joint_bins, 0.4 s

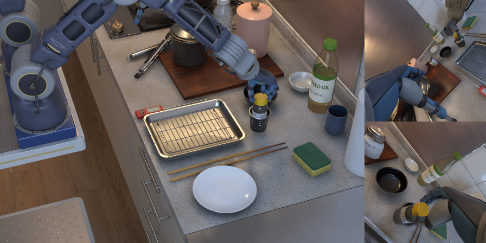R joints 10 41 -14 92 60 23 -70, 801 -297 122, 0 0 -100, 100 0 0, 33, tips 12 15 105, 19 60 105, 5 62 105, -8 35 49. L joints -12 -4 20 125 -35 31 57, 567 -43 286, 0 0 -100, -100 0 0, 81, tips 13 10 103, 18 -89 104, 3 -89 105, -11 -90 102. Torso joints 605. Camera 157 -1512 1192, 24 72 -65, 95 -33 -1

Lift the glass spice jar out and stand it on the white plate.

128 128 128 128 128 128 128 59 128 128 128 128 128 128 128 128 128 128 128 128 128 128 128 128 128 128 128 255 128 128 128 128 128 128 128 128 128 128 128 128 128
